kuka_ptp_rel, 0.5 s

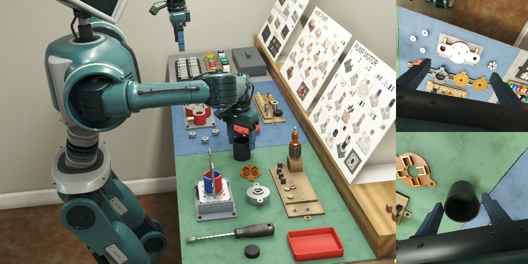R joints 92 13 -110 86 93 -71 32, 463 -15 54, 0 0 -100, -64 76 0, 72. L joints 0 116 18 120 -59 91 -146, 327 349 302, 0 0 -100, 0 100 0, 110. Torso joints 429. Base. Camera 153 -1460 845, 10 89 -45, 98 -15 -8

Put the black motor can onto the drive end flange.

R: PTP_REL {A1 0.01, A2 0.11, A3 -0.01, A4 0.14, A5 -0.04, A6 0.02, A7 0.03}
R: GRIP(65.3)
